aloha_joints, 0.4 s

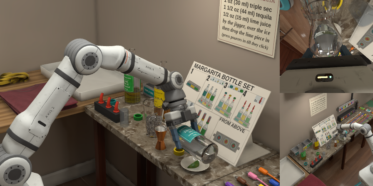R joints -11 36 84 -32 63 104, 678 17 98, 11 -46 -88, 97 23 0, 77. Torso joints 398. Base. Camera 23 -1228 865, 33 86 -38, 93 -36 0
[-0.198, 0.628, 1.471, -0.556, 1.092, 1.807, 0.70, 0.398, 0.000, 0.000, 0.000]

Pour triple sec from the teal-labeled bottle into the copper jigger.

[-0.217, 0.622, 1.478, -0.621, 1.120, 1.854, 0.61, 0.398, 0.000, 0.000, 0.000]
